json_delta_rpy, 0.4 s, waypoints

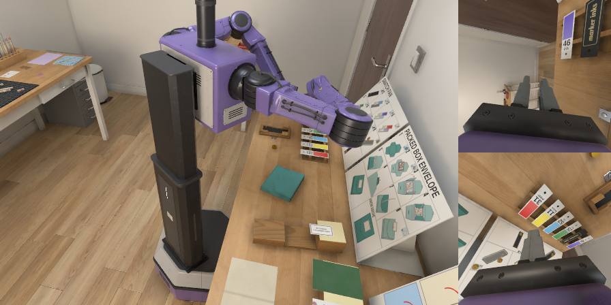R 407 -298 150, 33 -5 -94, 1 100 -5, 0. L 544 -43 144, 84 27 -47, -45 -15 -88, 22. Base. Camera -557 -818 813, 52 59 -62, 76 -65 3

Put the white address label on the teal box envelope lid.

{"right": {"position": {"x": -1.0, "y": -1.9, "z": -0.2}, "rotation": {"roll": 0.1, "pitch": 0.0, "yaw": 0.0}, "grip": 0.04}, "left": {"position": {"x": -0.1, "y": -0.7, "z": 0.0}, "rotation": {"roll": 0.1, "pitch": 0.0, "yaw": 0.0}}, "base": {"forward": -22.8, "left": -0.1, "turn_left": 0.4}}
